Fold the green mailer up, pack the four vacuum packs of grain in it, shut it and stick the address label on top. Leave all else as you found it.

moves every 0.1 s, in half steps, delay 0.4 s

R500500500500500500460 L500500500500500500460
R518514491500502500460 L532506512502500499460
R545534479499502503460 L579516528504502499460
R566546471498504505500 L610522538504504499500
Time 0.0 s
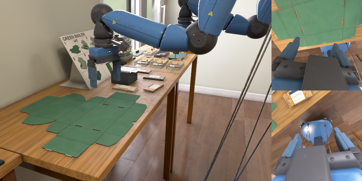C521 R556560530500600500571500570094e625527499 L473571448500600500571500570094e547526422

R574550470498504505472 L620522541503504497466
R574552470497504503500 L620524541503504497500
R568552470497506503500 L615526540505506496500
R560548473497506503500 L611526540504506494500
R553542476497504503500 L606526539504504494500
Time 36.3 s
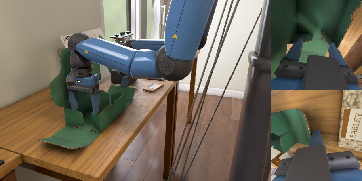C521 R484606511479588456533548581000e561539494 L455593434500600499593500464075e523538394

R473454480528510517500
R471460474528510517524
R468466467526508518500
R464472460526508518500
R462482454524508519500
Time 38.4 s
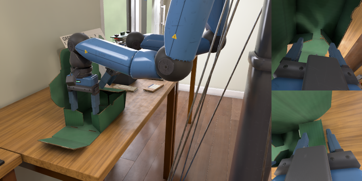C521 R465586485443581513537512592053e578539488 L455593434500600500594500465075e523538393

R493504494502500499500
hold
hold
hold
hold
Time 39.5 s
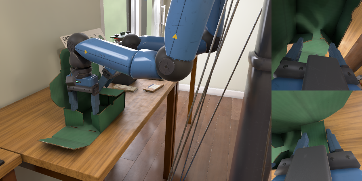C521 R463588482444581516535506593053e573540488 L455593434500600500594500465075e523538393

R496520500504500499500
R497534497507500497497
R496538495
R494536496
R495534498499500498497
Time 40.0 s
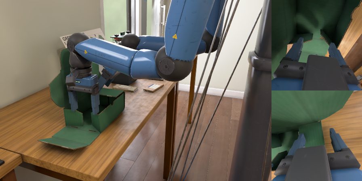C521 R463588482445582518535503594072e573540487 L455593434500600500594500465075e523538393

R497532499499500498497
R501538504
R503544509503500497497
R498534505
R497528497500500500497
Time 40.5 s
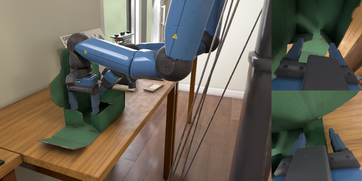C521 R462596481445582519535501594067e571540487 L455593434500600500594500465075e523538393

R497526497
R497532499501500497497
R498532501502500499500
R497528503503500501497
R500520513511502500500
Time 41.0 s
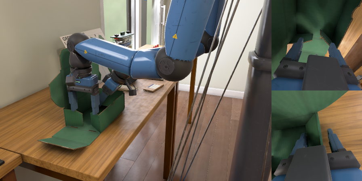C521 R462604482446582520535501594061e570539487 L455593434500600500594500465075e523538393

R502510523519502499497
R501502519
R499498515508500504497
R499498513504500505500
R500500511502500506497
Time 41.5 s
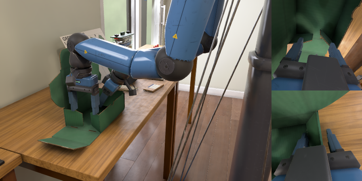C521 R463605482450584522534496594052e568539487 L455593434500600500594500465075e523538393

hold
R500502511501500502497
hold
R500502511503500501497
hold
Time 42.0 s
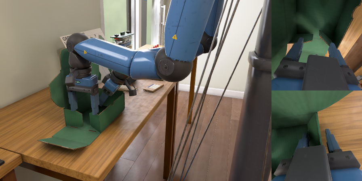C521 R463604483449582526535492593049e568540486 L455593434500600501594500465074e523538393

R500502511503500501497
hold
R500502511501500502497
hold
R499504509503500501497
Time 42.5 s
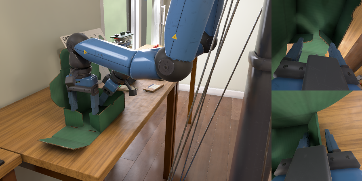C521 R463604483449582526535492593044e569540487 L455593434500600501594500465074e523538393

hold
R498502507502500499497
hold
R498502507502502499497
hold
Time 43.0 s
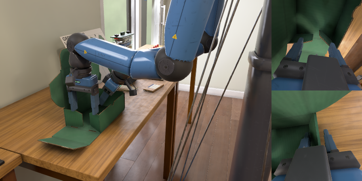C521 R463604483449582526535492594040e569540487 L455593434500600500594500465074e523538393

R498502507503500501497
hold
R498504507502500499497
hold
R498502507502502499497
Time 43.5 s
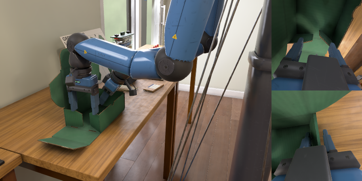C521 R463604483449582526535492593033e569540487 L455593434500600500594500465074e523538393

hold
R498502507502500499497
hold
R500502506502500499497
hold
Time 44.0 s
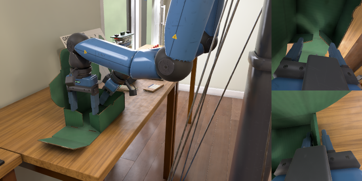C521 R463604484449582526535492593029e569540487 L455593434500600500594500465074e523538393

R498502507502502499497
hold
R498502507503500501497
hold
R498502507502500499497
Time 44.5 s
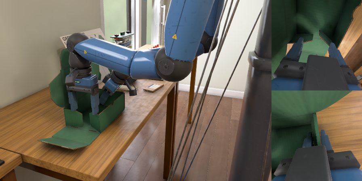C521 R463604483449582526535492594023e569540487 L455593434500600500594500465074e523538393

hold
R500502504504500499497
R500502504504500499497
R498504505502500499497
R497510503502502499497
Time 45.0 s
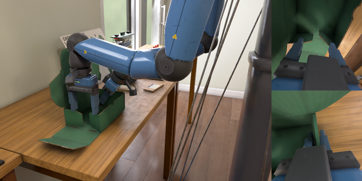C521 R463604484449582525535493594021e569540487 L455593434500600500594500465074e523538393

R497518503504502499497
R497528503504500499497
R499534503
R499534503
hold
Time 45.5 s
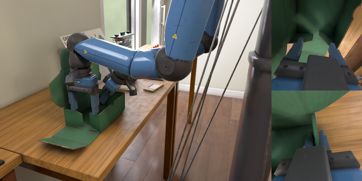C521 R463604484449582526535493593018e569539487 L455593434500600500594500465074e523538393

R497528503503498503497
R495528504504498505497
R495528504506498504497
hold
hold
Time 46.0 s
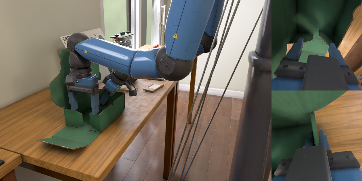C521 R464605484451583526535492593018e568539486 L455593434500600500594500465075e523538394

R496526501503498503497
R496526501503498503496
R494528502504498505508
hold
hold
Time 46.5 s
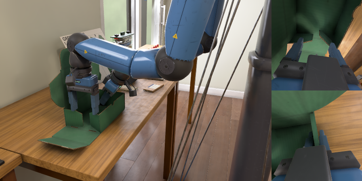C521 R464605484450583526536492593018e568539486 L455593434500600500594500465075e523538393

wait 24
R496526501506498504504
R497514503506500504500
R500504504
R500502504506500504500
R499502503506500504504
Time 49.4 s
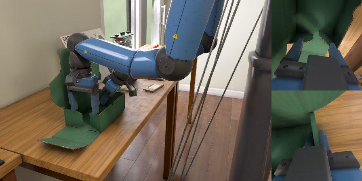C521 R464606484450583525535493593017e568539486 L455593434500600500594500465075e523538393

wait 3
R497508503508498504507
R497516503
R497522503
R498526505
hold
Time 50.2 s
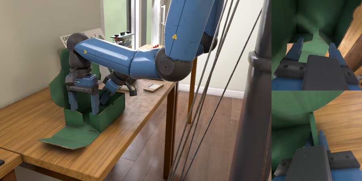C521 R464605484451583525536493593015e569540487 L455593434500600500594500465075e523538393

R500526504
hold
R500526504508500504500
hold
hold
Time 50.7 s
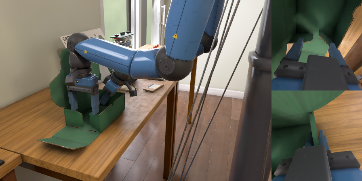C521 R464606484450583525536493593015e568539487 L455593434500600500594500465075e523538393

R500520504 L499508496
R500514504 L499490496
L499468496
L497458493502496499460
L490476461505468492460
L478500425510436481460
L472514408515424477500
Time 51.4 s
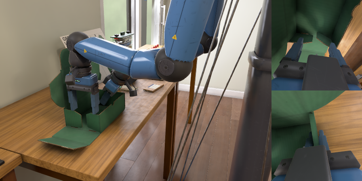C521 R464606484450583525536493593015e569540487 L455591433500600500594499465075e523538393

L470518407514422475460
L468520407512422476460
L467524410512424476464
L465530417514424474500
L464536426514426474500
